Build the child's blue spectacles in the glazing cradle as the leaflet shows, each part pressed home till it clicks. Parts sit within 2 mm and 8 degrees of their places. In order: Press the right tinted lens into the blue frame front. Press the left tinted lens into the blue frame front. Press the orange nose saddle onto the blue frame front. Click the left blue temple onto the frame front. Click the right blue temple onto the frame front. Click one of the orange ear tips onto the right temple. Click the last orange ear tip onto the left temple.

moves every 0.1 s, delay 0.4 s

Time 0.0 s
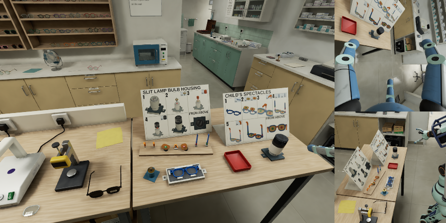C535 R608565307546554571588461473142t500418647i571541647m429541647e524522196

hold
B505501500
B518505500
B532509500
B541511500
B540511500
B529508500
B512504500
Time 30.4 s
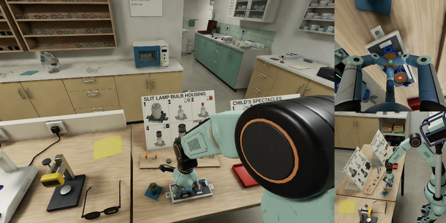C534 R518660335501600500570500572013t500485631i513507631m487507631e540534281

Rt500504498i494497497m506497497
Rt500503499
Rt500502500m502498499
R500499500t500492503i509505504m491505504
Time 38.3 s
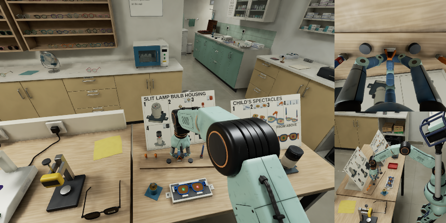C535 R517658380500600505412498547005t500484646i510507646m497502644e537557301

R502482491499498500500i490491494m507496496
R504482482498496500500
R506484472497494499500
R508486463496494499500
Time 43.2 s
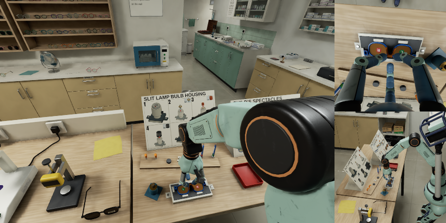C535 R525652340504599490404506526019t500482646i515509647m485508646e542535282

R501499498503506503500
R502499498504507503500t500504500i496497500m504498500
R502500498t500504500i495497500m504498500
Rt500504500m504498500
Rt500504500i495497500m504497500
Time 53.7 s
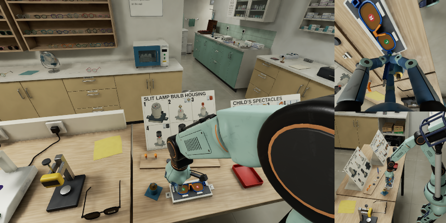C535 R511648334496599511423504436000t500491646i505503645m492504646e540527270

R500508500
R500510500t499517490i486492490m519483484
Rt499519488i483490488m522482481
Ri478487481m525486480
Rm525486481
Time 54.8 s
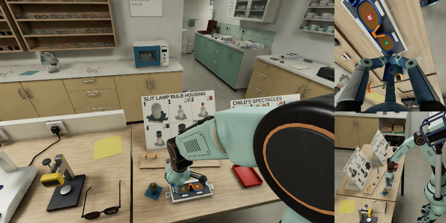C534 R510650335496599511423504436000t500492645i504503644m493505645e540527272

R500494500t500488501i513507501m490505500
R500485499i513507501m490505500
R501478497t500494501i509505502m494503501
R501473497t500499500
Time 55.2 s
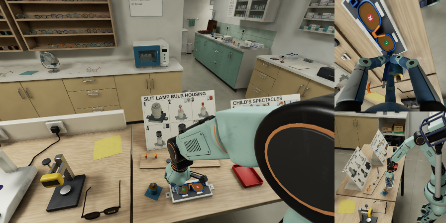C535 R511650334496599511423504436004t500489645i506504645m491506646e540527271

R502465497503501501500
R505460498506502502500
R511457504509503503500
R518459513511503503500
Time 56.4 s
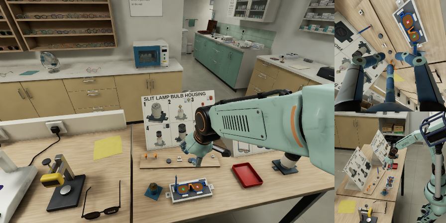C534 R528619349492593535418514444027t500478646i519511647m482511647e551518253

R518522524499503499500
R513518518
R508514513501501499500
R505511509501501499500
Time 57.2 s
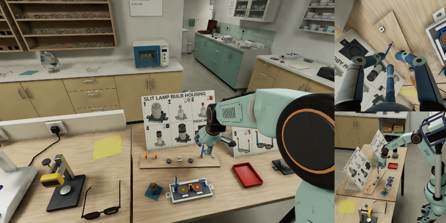C535 R545636373499595531414515451027t500478646i519511647m482511647e552531279

R500507501
R500514503501499500500
R500519505
R500522506501499500500
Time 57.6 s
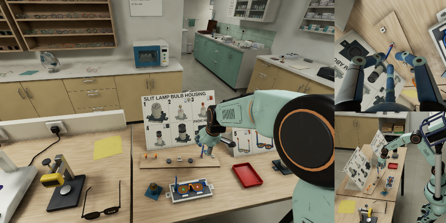C535 R546637373499595531414515451027t500478646i519511647m482511647e552532280

R500521506
R500517506
R500513505
R500510503
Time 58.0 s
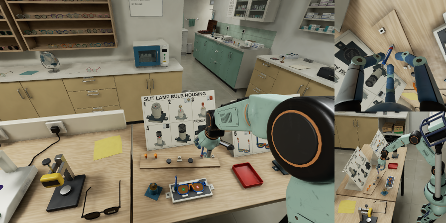C535 R546643375498595532415515450027t500478646i519511647m482511647e552534283

R500505501
hold
hold
hold
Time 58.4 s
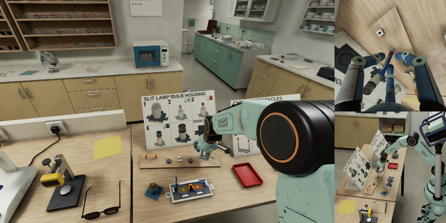C535 R546651377498595532415515450027t500478646i519511647m482511647e552539288

Rt500504500i496498500m504497500
hold
Rt500504500i496498500m504497500
Rt500504500i496497500m505498500
Rt500504500i496497500m505498500
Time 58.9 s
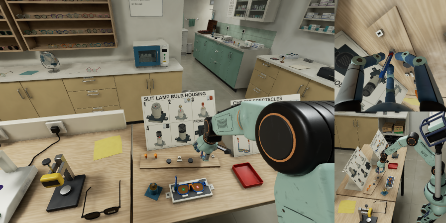C535 R546651377498595532415516450026t500479646i518510647m482511647e552539288

Rt500504501i495497500m505498500
Rt500504501i495498500m505497500
Rt500505500i495498500m505497500
Rt500506500i495497500m505497500
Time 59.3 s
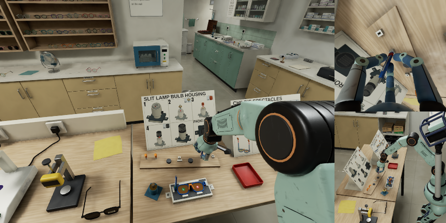C535 R546651377498595532415516450015t500484646i514508647m487507647e552539288

Rt500501499i495497499m500499499
R500501500t500506497i494497496m507495495
Rt500514492i486492489m518489487
Rt500517490i483490487m521487485
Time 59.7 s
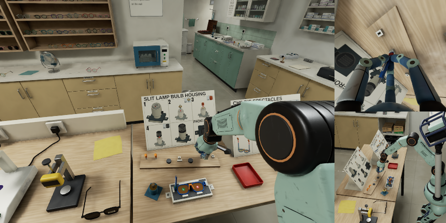C535 R546651377498595532415516450005t500488647i509505647m491505647e552539288

Rt500515491i485491489m519487486
hold
hold
R500493500
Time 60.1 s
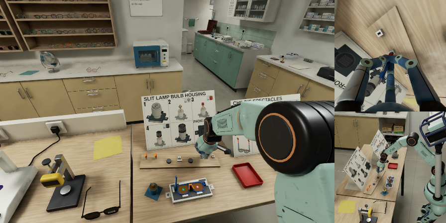C535 R546651377498595532415516450000t500490647i505503645m493505646e552539288

R500485499
R499481494500499500500
R498481486499498500500
R497482475499497500500
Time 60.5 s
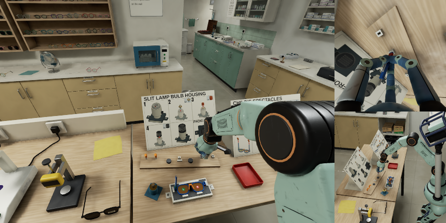C535 R546651377498595532415516450000t500491646i505503645m494505646e552539288

R496484466499496500500
R496488458499496500500t500516491i484492489m519485485
R495493455499496500500t500518490i482491487m521483483
R495498456499496500500t500520488i480489485m523482480
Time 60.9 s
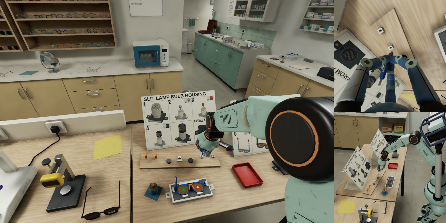C535 R545643373498595532416515448000t500491646i505503645m494505646e552535283

R495503459498496500500t500520487i479489484m525482479
R496507468498497501500i480489484
R498510477499498501500t500518489i483491487m522483482
R499512485t500516490i485492489m519484484
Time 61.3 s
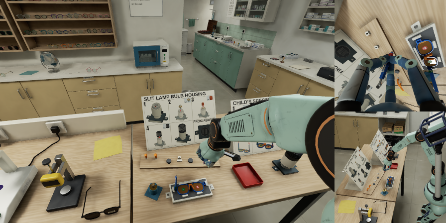C535 R543639355496595532419515443000t500491646i504503645m494505646e553525270

R499512492499499500500t500515492i487493492m517485486
R499508497
R500502500
hold
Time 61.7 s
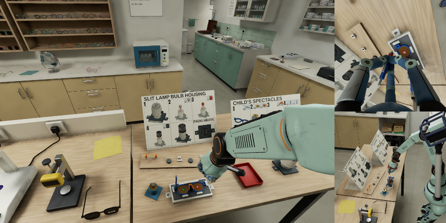C535 R542642341494595530421514440000t500491646i504503645m494505646e553521261

hold
R500500500
R500501498
R501502496499499500500
R501504497t499516491i487494491m517484486
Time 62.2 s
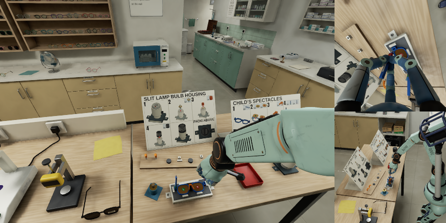C535 R542644340494595529422514439000t500490647i504503645m493505646e553522262

R500505499
R500506500
R500506500
R500505500
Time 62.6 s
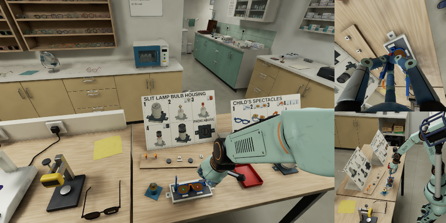C535 R542645339493596529422513438000t500490647i504503645m493505646e553522262

hold
hold
R500501499t499516490i488494492m517484485
R500504500
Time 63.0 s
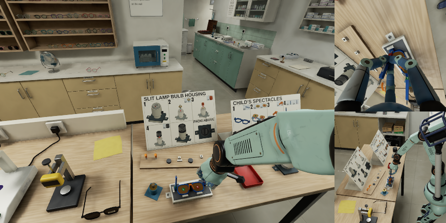C535 R542648339493596528422513438000t500490647i504502645m493504646e553522264

R500508500
R500508500
R500509500t499518489i486493491m520482483
Rt499520487i484492489m522482481
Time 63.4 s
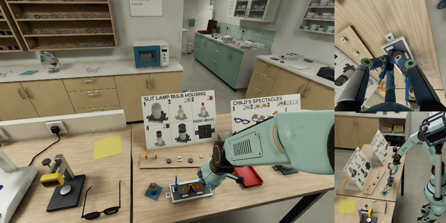C535 R542648339493596529422513438000t500490646i504502645m493504646e553523265

R500508500t500521487i479488482m526486480
hold
hold
R499504501t500516491i484491488m520488486
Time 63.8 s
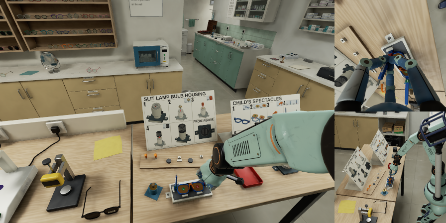C534 R542650339493595529422514438000t500490646i503502644m493504646e552523266

R499501501t500505497i494497496m507496496
R500501501t500499500i501501500m499500500
R500501500t500497500i502502500m497501500
R500495498t500496500i504502500m496502500
R501487496t500487500i514508501m489506500
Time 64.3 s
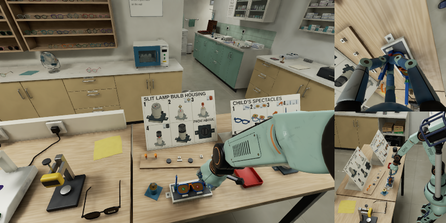C534 R542650339493595529422513438000t500491646i503502644m493504646e553523266

R501481494t500489500i513508502m489506500
R501475493t500494500i510506502m493504500
R499468492501502500500
R494464494502503500500t500501501i502501501
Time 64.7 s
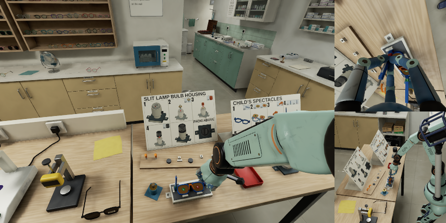C535 R542648338493596529422513438005t500487646i506503644m490506646e553523264

R482467501503503500500m500500501
R469475510504504501500
R461487519504504503500
R458497524503503505500
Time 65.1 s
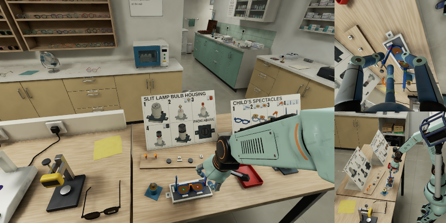C535 R542637336494595530422514439028t500477646i518511646m481511646e553518254

R459504525502502506500
R460508525501502505500
R461511525501503504500
R460513526501504502500
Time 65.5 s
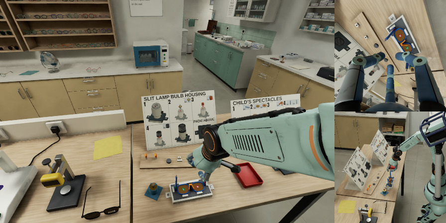C534 R530626340494593535418516445028t500478647i519511647m481511647e552517250

R462515526502505499500
R463517526503506496500
R465517524503506495500
R468517522503506495500
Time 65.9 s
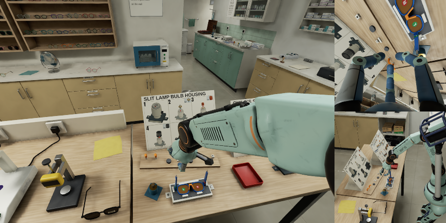C535 R512629351490592537415511449028t500478647i519511647m481511647e545522262

R476515518503505497500
R482512514503504498500
R488510511
R492509508501501499500
